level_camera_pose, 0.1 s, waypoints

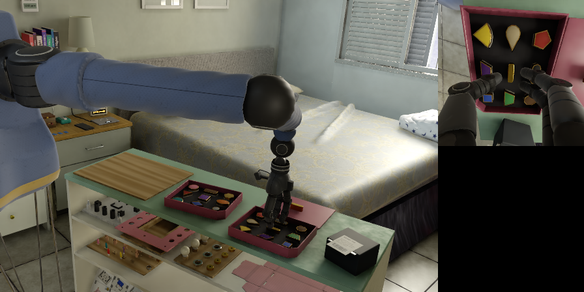R 221 731 1293, -1 100 0, 54 1 84, 36, tips 0 -30 177, 15 28 178, -15 28 178. Base. Camera 798, 2 35 94, 100 -5 0
R555683573499600500554501584036t500500500i500500500m500500500 B500500500

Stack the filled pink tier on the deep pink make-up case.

R555685574500600501554499584026t500506500i500495500m500496500
